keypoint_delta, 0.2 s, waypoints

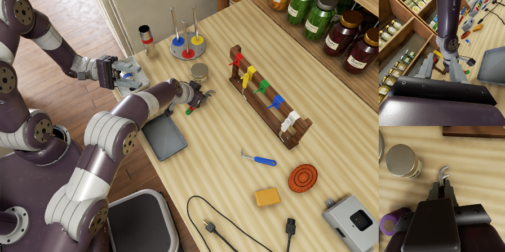R -34 811 517, 39 82 42, 72 0 -69, 17. L -225 626 481, 96 0 -28, -14 86 -49, 40. Camera 831, -9 89 44, 100 10 0

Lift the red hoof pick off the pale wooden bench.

R495483494511501489487500512 L500500500
